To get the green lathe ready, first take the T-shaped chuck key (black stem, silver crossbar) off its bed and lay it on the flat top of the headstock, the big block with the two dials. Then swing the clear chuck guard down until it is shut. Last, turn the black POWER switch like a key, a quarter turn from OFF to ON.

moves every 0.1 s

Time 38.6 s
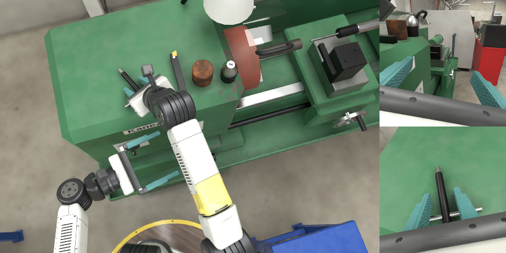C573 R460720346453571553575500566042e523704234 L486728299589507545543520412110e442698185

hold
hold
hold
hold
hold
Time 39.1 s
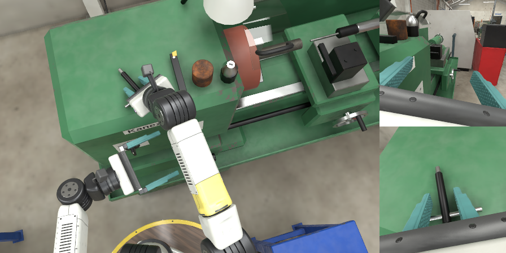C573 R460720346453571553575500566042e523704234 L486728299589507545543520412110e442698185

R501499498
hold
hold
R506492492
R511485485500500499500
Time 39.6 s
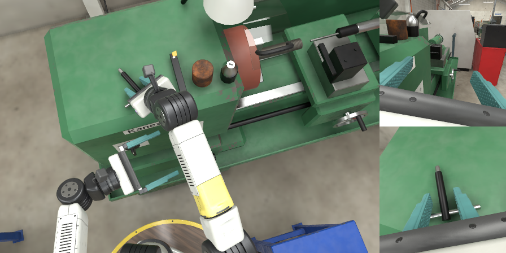C573 R462718344453571553575500566042e523704233 L486728299589507545543520412110e442698185

R519480477502498494500
R526479472504496489500
R533478469506495486500
R537480470506494484500
R540482474506494484500
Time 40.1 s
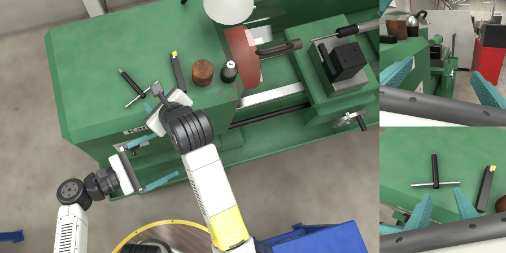C573 R479707330465575557566477571042e528697220 L486728299589507545543521412110e442698185

R543484479506495484500
R547486486506495484500
R549488492506494484500
R550490500506494484500
R550492507506495483500
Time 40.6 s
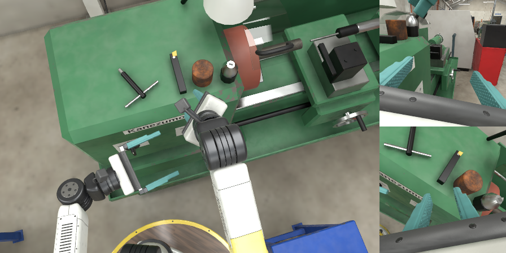C573 R505700327482575563547450573042e534694210 L486728299589507545543521412110e442698185

R548493512506495483500
R547494516506495484500
R547494519506495484500
R546495520506494484500
R545495522507494484500
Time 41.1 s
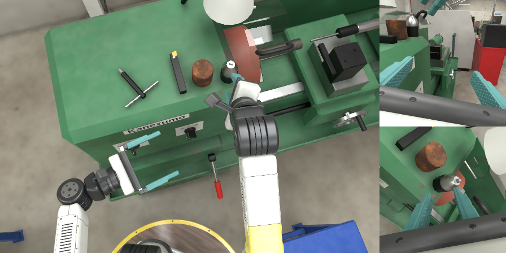C573 R531698338497571570521432570042e538696215 L486728299589507545543521412110e442698185

R545495523507495484500
R544495523507495484500e512507513
R544496524507494484500
R544497524507494484500
R540500525506495485500
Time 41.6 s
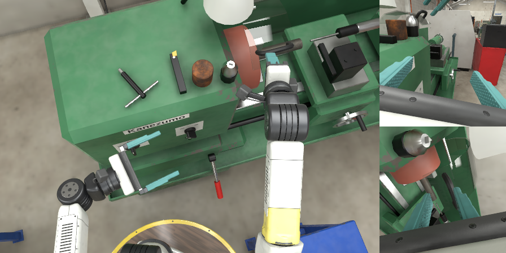C573 R555696352509561579491422561042e544699221 L486728299589507545543521412110e442698185

R528506526505497489500
R514513526503499494500
R506513520
R502508513
R501503505
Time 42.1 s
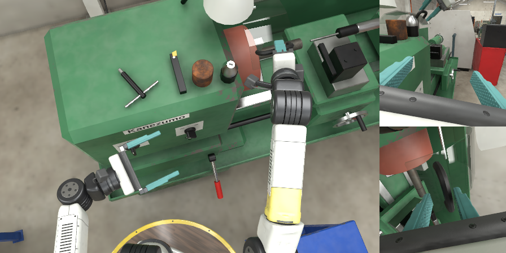C573 R561702363512557581483421559042e546704230 L486728299589507545543521412110e442698185

R500501500
hold
R500499498500500500460
R500499498500500500460
R500499498500499500460
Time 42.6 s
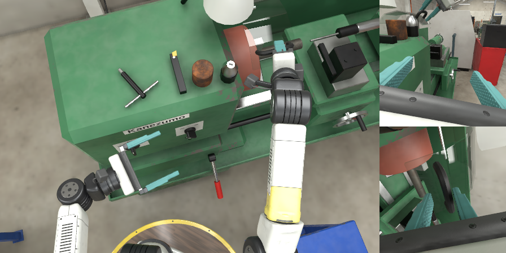C573 R561702363512557581483421559039e546704231 L486728299589507545543521412110e442698185

R500499498500500500461
hold
hold
hold
hold
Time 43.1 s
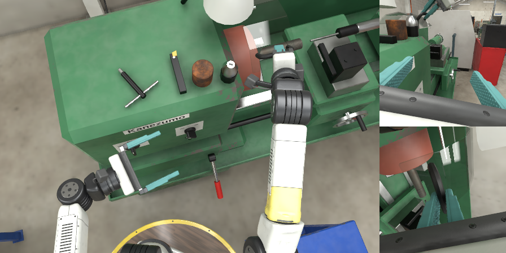C573 R561702363512557581483421559014e546704231 L486728299589507545543521412110e442698185

hold
hold
R501507494501499501500
R502517488501498502500
R503529483501496503500
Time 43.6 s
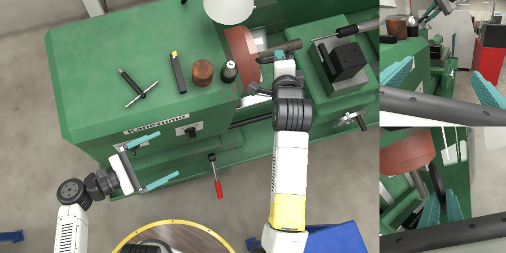C573 R562707361509556583483419556014e548701224 L486728299589507545543521412110e442698185

R504537481501495505500
R504542481500494505500
R503544483500494504500
R502544487501495504500
R501545489501495504500
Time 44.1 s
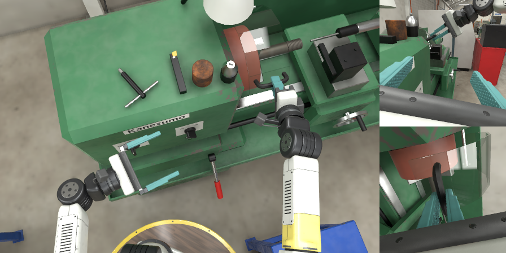C573 R564730353495552585485415551014e554697208 L486728299589507545543521412110e442698185

R500545492500494504500
R499545495500494504500
R499545498501494504500
R498544500501494504500e534516506
R497540502500495504500
